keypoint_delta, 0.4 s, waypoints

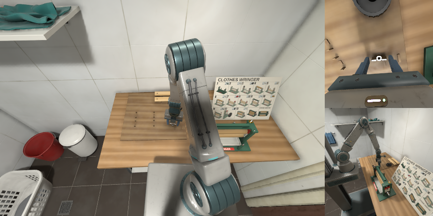R 71 751 461, 0 100 0, 98 0 -18, 56. Base. Camera 1566, 0 78 62, 100 0 0

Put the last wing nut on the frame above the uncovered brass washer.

R501499500519501497478501504 B500500500
